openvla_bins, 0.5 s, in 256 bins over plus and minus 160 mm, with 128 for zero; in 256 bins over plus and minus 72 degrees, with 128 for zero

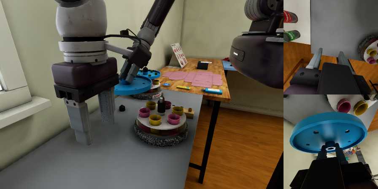R -60 -60 549, -42 90 -15, 76 25 -61, 31. L -84 60 275, 1 93 38, 43 -35 83, 55. Base. Camera 370, -1 -93 -38

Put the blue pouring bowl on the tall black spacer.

218 136 122 128 129 128 3 128 128 128 128 128 128 149 128 128 128
